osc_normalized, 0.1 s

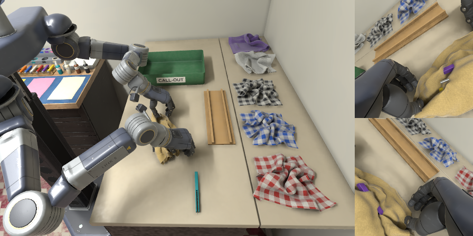R 545 -159 26, -7 15 -99, 90 43 0, 18, tips 15 30 125, 21 64 126, 4 64 126, -13 64 122, -28 66 109. L 474 19 25, -3 0 -100, -99 -16 3, 23, tips 15 -28 124, 21 -66 125, 4 -66 125, -12 -67 122, -28 -69 109. Base. Camera 602 -637 641, -7 71 -70, 100 4 -7

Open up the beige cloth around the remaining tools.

[0.000, 0.002, -0.013, 0.000, 0.000, 0.000, 0.62, 0.000, 0.000, 0.000, 0.000, 0.000, 0.000, 0.000, 0.000, 0.000, 0.000, 0.000, 0.000, 0.000, 0.000, 0.000, 0.000, -0.003, -0.013, 0.000, 0.000, 0.000, 0.50, 0.000, 0.000, 0.000, 0.000, 0.000, 0.000, 0.000, 0.000, 0.000, 0.000, 0.000, 0.000, 0.000, 0.000, 0.000, 0.000, 0.000, 0.000]
